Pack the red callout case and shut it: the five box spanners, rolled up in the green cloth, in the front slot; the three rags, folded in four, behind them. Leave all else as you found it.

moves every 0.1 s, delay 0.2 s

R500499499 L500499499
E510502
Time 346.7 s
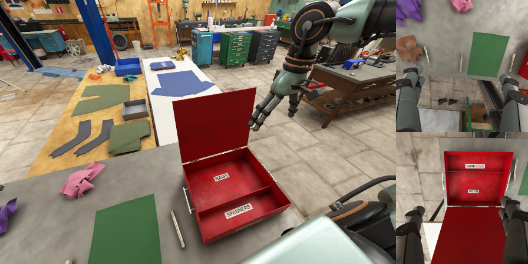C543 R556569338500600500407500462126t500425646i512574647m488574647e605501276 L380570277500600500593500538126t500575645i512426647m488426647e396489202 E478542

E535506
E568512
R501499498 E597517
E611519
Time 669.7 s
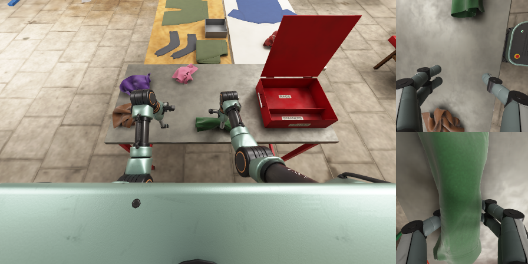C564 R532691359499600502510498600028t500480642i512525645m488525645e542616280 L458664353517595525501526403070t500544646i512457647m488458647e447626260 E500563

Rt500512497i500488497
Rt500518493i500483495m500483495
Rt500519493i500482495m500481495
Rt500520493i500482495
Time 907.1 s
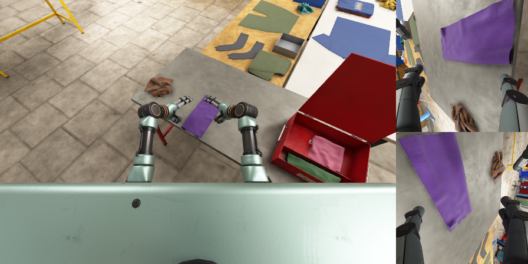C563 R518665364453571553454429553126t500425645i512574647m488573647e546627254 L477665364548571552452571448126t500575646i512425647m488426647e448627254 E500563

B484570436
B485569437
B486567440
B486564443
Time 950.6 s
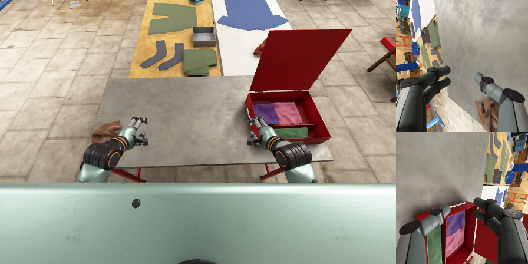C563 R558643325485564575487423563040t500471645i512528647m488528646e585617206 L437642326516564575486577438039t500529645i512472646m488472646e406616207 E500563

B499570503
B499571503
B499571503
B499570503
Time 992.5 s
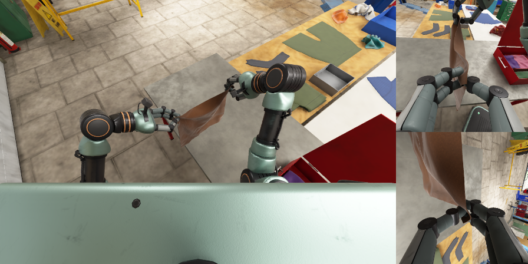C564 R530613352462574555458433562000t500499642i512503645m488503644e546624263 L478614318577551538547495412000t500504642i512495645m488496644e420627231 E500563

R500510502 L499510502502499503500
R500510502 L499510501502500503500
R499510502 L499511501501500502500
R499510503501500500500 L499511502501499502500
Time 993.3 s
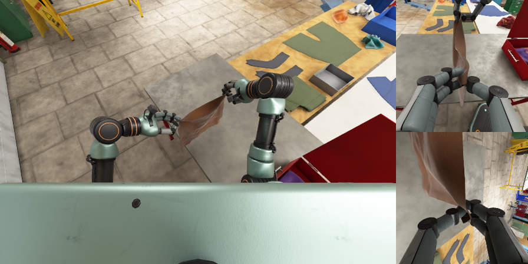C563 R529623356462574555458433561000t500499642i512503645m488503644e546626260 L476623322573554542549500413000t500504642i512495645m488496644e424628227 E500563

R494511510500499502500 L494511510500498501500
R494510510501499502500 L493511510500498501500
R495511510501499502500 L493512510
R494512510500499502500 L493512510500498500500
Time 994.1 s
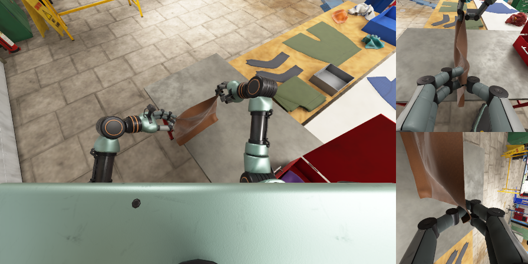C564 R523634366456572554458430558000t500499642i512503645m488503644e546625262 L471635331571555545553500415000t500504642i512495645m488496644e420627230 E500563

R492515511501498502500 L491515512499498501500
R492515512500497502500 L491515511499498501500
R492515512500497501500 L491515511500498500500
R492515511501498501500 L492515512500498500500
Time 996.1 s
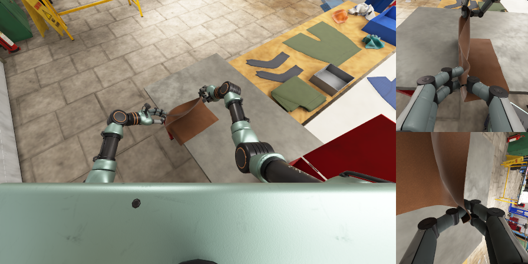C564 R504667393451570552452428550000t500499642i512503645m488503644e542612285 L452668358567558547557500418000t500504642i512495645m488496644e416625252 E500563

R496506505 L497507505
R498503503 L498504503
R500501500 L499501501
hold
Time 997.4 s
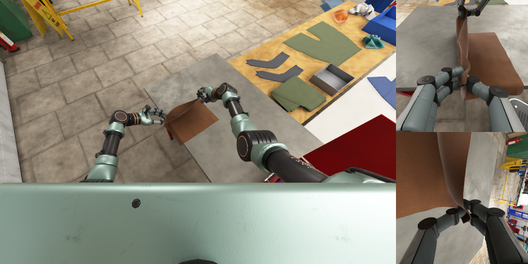C564 R503673395449569552452427549000t500499642i512503645m488503644e543608289 L450674360568557547552508415000t500504642i512495645m488496644e417625255 E500563

R505505493501501501500 L505504493507505504500
R505505493 L506504493507505504500
R506504493 L506504492507505504500
R506503493501501501500 L506504492506505504500
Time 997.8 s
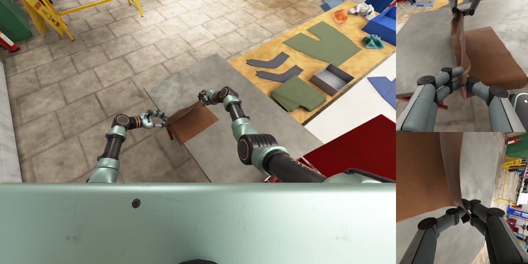C564 R505676393449568553453427549000t500499642i512503645m488503644e544611287 L452677358568556547545520413000t500504642i512495645m488496644e419626252 E500563

R506504491 L506504491506506504500
R507505490501501501500 L507504490507506504500
R508503491501501501500 L507503490507505504500
R507503490501501501500 L507502490507505504500
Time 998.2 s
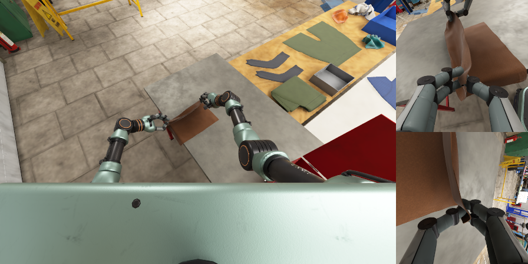C564 R507678390449567554455426549000t500499642i512503645m488503644e545614283 L455679354568556547536531412000t500504642i512495645m488496644e420627249 E500563

R507503490501501501500 L507503490507505504500
R508503490501501501500 L507503490507505503500
R508503491501502501500 L507503490507505503500
R507503491 L507503490506505504500
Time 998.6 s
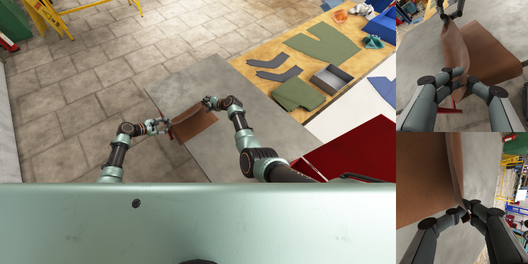C564 R510680387449565556456424549000t500499642i512503645m488503644e547618278 L458680351569554548528542413000t500504642i512495645m488496644e421627246 E500563

R506503490501501501500 L507502491506505504500
R507503490502501501500 L507502491506505504500
R507503491 L508502490506504504500
R507502491501501501500 L508502491507504504500
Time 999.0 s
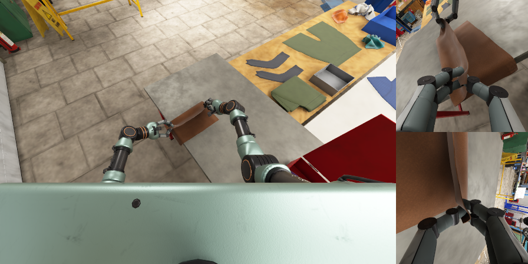C564 R513682383450564558458423549000t500499642i512503645m488503644e548621273 L460682347569554548518551416000t500504642i512495645m488496644e423628242 E500563

R507502490501501501500 L507502491507505503500
R507503490501501501500 L506502491506505503500
R506503491502501501500 L507502490506504504500
R506503491502501501500 L507503490506504504500i500514493
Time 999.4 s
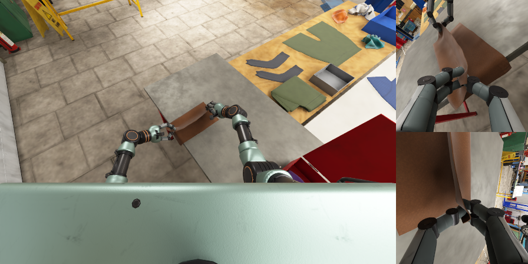C564 R516683379450563560460422548000t500499642i512503645m488503644e549623268 L463683343570553548510560420000t500504642i512496645m488496644e425628239 E500563

R507503491 L507503490506505503500
R507503491501501501500 L507502492506504503500
R507503491502501502500 L507503491506504503500
R507503491 L506503491506504504500
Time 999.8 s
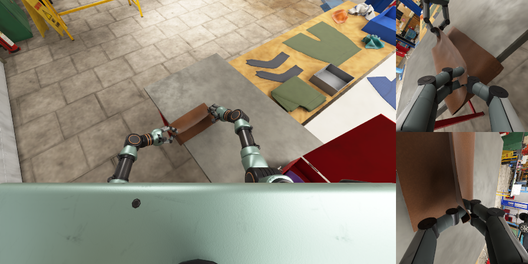C564 R518685376450561562462420547000t500499642i512503645m488503644e551625264 L466685340570552549502567426000t500504642i512496644m488496644e427629236 E500563

R506502492501500501500 L506502491506504503500
R506503491501500501500 L507502491506504503500
R506503491502501501500 L506503491505504503500
R506502492 L506503491505504503500
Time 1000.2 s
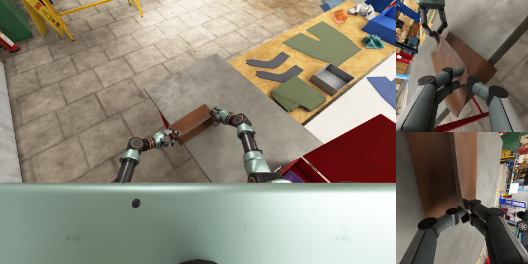C564 R521687373449559563464419546000t500499642i512503645m488503644e553626260 L469686336571551549494573432000t500503642i512496644m488496644e429629232 E500563

R507503491501501501500 L506503491505504503500
R506503492 L506503491505503503500
R506503492501500501500 L505502492505503503500
R505501494 L504502493504503502500
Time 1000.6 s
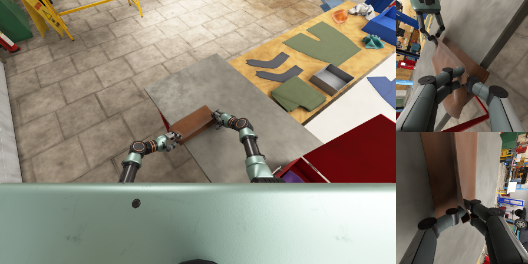C564 R524688369449557565465418545000t500499642i512503645m488503644e554627257 L472688333571551549487578438000t500503642i512496644m488496644e431629230 E500563

R504501495 L503501495503502501500
R502501496501501500500 L502501496502501501500
hold
hold
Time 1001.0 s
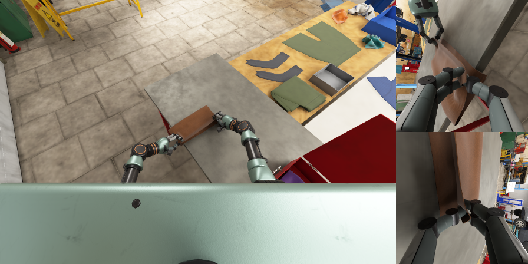C564 R525689367449556566466417544000t500499642i512503645m488502644e555628255 L473689331571550549483580443000t500503642i512496644m488496644e432629228 E500563

hold
hold
hold
hold
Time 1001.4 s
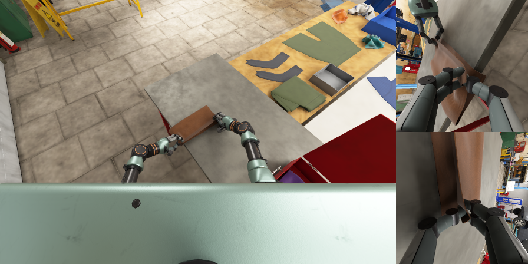C564 R525689367450556566466417544000t500499642i512503645m488502644e555628254 L473689330571550549483580443000t500503642i512496644m488496644e432629228 E500563

hold
R499499500
hold
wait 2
R501498498
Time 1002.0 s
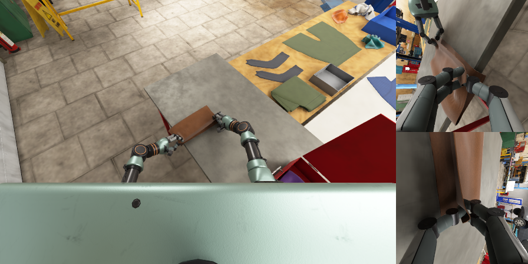C564 R525689368450556566466417544000t500499642i512503645m488502644e555628255 L473689330571550549483580443000t500503642i512496644m488496644e432629228 E500563

R501498497
R502499496 L501500498
R503500496
R503500495
R503499496 L501499498
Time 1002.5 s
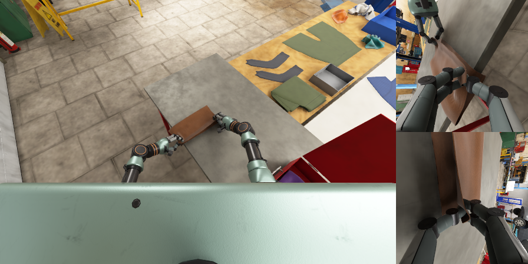C564 R526689366450556566466417544000t500499642i512503645m488502644e555628253 L473689330571550549483580443000t500503642i512496644m488496644e432629228 E500563

R502499497
hold
hold
R500499499
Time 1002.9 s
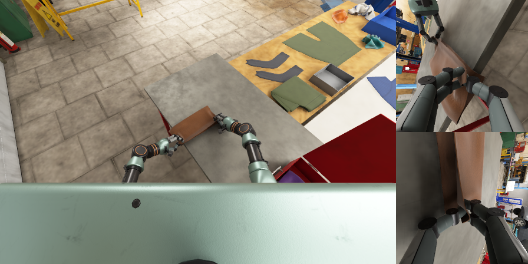C564 R526689365450556566466417544000t500499642i512503645m488503644e556628252 L473689330571550549483580443000t500503642i512496644m488496644e432629228 E500563

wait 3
R500498499t500516491 L500498500
R499497500t500510495i500490495m500492496 L500497501t500489495i500508496m500509496
R499496500t500496501i500501499m500502500 L500497501t500501500i500499500m500499500
R499495500t500489503i500507501m500508502 L500496500t500510503i500491502m500492502
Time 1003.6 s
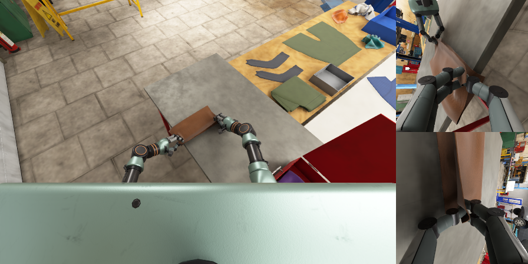C564 R526689365450556566466417544000t500500642i512503645m488503644e556628252 L473689330571550549483580443000t500503642i512496644m488496644e432629228 E500563

R499496500t500482504i500513501m500514502 L500496500t500513503i500489502m500489502
R499497500t500484505i500510502m500512503 L500497500t500512504i500491502m500490502
R499496501t500485502i500511501m500513501 L500497501t500508502i500493501m500493501
R499496501t500495500i500505500m500505500 L500496501t500504500m500496500
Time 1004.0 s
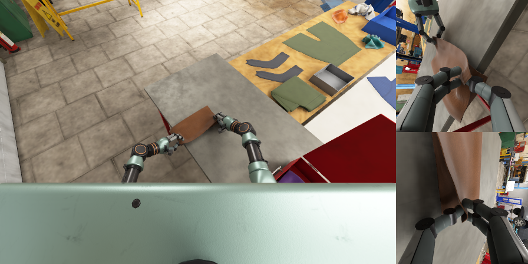C564 R526688366450556566466417544007t500488645i512512646m488511646e556628252 L473688331571550549483580443008t500513645i512488646m488488646e432629228 E500563

R499496500t500496500i500505500m500505500 L500496501t500503500i500496500m500496500
R499495500t500497500i500504500m500504500 L501497501
R499496500t500496500i500505500m500504500 L501496501t500504500i500496500m500496500
R499496501m500504500 L500496501
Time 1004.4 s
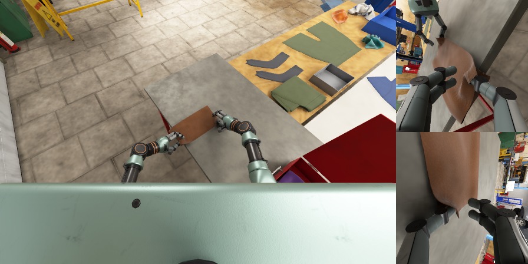C564 R526686366450556566466417544023t500479646i512519647m488520647e555628252 L473687332571550549483580443020t500519646i512482647m488482647e432629228 E500563

R499496501t500496500i500504500m500504500 L497498498
R500496500i500503500 L494499495
R502497495m500502500 L490499492
R506498490 L488498490
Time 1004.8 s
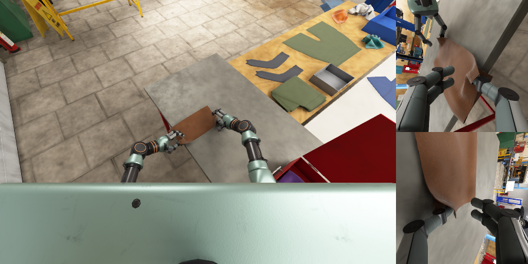C564 R525685367450556566466417544033t500474646i512524647m488524647e555628253 L473686332571550549483580443027t500523646i512479647m488479647e431629228 E500563

R509497485 L488498490
R511495484 L489498491
R509493486 L491496493
R507490490 L492494494
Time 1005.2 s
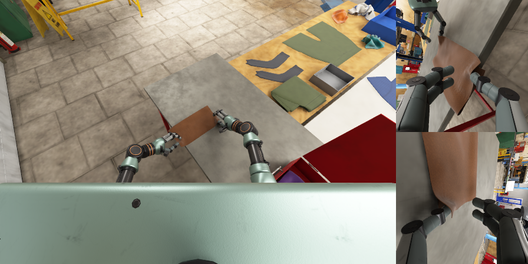C564 R528684363450556566466417544035t500473646i512526647m488526647e558629247 L468686328571550549483580443027t500523646i512479647m488479647e427628224 E500563

R505485493 L492491494
R504480494 L493488494
R503478496 L495486495
R502478497 L496486496
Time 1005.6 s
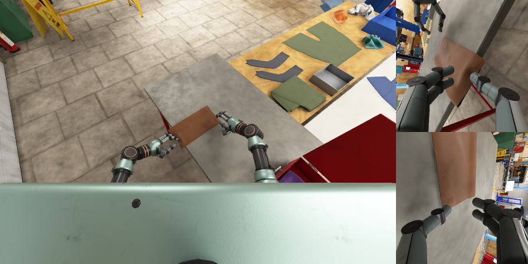C564 R531679359450556566466417544035t500473646i512526647m488526647e559629242 L464683326571550549483580443027t500523646i512479647m488479647e422626221 E500563

R501482498 L497489497
R500486499 L499492498
R500493499 L500496499
hold
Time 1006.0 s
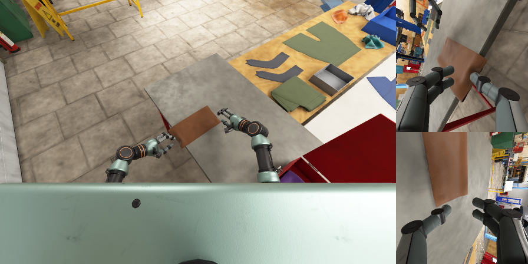C563 R531671358450556566466417544035t500473646i512526647m488526647e560629241 L462678325571550549483580443027t500523646i512479647m488479647e420625220 E500563

L500499499
hold
Rt500496500i500504500m500504500 Lt500503500i500496500m500496500
R499499497t500488500i500512500m500512500 L502498502501500501500t500512500i500488500m500488500
R497500495t500488500i500512500m500512500 L504497505502499502500t500517500i500483500m500483500
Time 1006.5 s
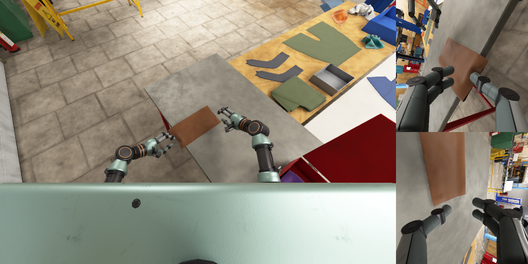C563 R531670358450556566466417544036t500473646i512526647m488526647e560629240 L462677325571550549483580443027t500523646i512478647m488478647e419625219 E500563

R495500492i500509500m500509500 L507496509503498504500
R494500490501500501500 L509496511504498505500
R493500489 L510495512505499505500
R493501489 L511495513505498505500
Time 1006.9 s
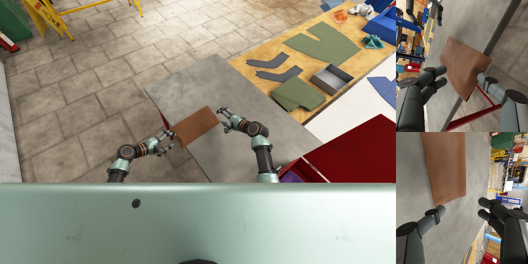C564 R530670356450556566466417544059t500461646i512538647m488538647e559630237 L465676328568551552481581445059t500539646i512463647m488463647e424626220 E500563

R493501489 L510495513504498505500
R493500489 L510495513504498505500
R492500489501500501500 L510495513504498505500
R493500490 L510495512504498505500
